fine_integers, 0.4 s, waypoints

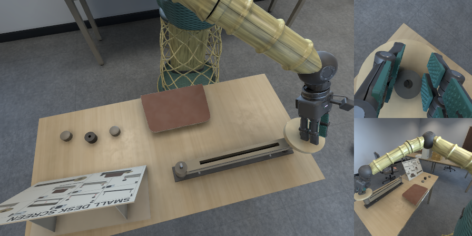R 838 302 934, 50 29 -82, 53 -85 1, 33. Base. Camera 1043 -153 1507, -46 2 -89, 7 100 -1
83776,30186,93448,-27467,-7854,-8765,3264,0,0,0

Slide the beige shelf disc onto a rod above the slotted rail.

83776,30186,93048,-27465,-7865,-8762,2383,47,0,-1
